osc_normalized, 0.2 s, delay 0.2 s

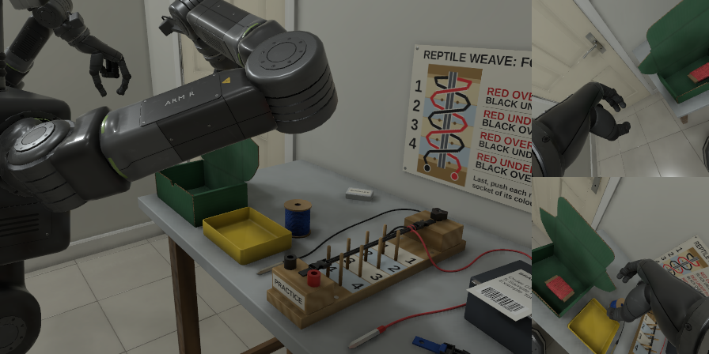R 446 -160 250, 1 2 -100, 100 6 1, 62, tips 15 8 125, 24 85 126, 7 85 125, -10 41 66, -21 39 59. L 406 245 261, 0 0 -100, -98 17 0, 28, tips 15 -26 124, 23 -68 125, 7 -69 126, -10 -40 66, -22 -39 60. Base. Camera -178 -810 440, 69 63 -34, 67 -74 -1

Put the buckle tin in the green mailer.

[0.246, -0.112, -0.129, -0.025, 0.001, 0.074, -0.30, 0.000, 0.000, 0.000, 0.000, 0.000, 0.000, 0.000, 0.000, 0.000, 0.000, 0.000, 0.000, 0.000, 0.000, 0.000, 0.000, 0.000, 0.000, 0.000, 0.000, 0.000, 0.41, 0.000, 0.000, 0.000, 0.000, 0.000, 0.000, 0.000, 0.000, 0.000, 0.000, 0.000, 0.000, 0.000, 0.000, 0.000, 0.000, 0.000, 0.000]
